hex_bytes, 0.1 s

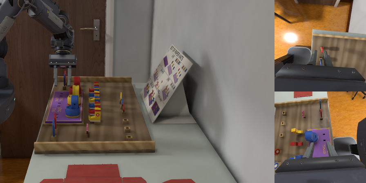R -292 476 1589, 6 86 -51, -99 0 -11, 42. L -367 478 2020, -3 98 21, 99 1 11, 22. Base. Camera 631, 1 30 95, 100 -4 0

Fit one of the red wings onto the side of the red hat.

8CE82A9188038F47FF9D67968228777F298E7FBCD0800800800
